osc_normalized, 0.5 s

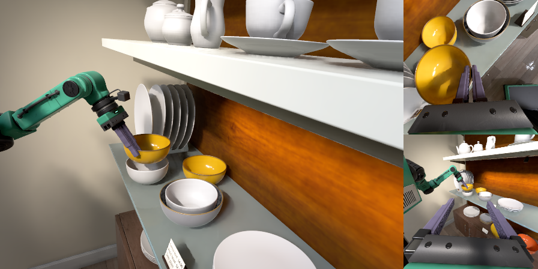R 388 -64 1173, 0 100 -7, 99 -1 -10, 80. L 347 541 1034, 56 10 -82, 3 -99 -10, 6. Camera 718 -58 1351, -26 90 -34, 95 30 7

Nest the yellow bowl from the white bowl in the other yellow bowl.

[0.000, 0.000, 0.000, 0.000, 0.000, 0.000, -1.00, 0.080, 0.023, 0.011, 0.007, 0.004, 0.021, 1.00]
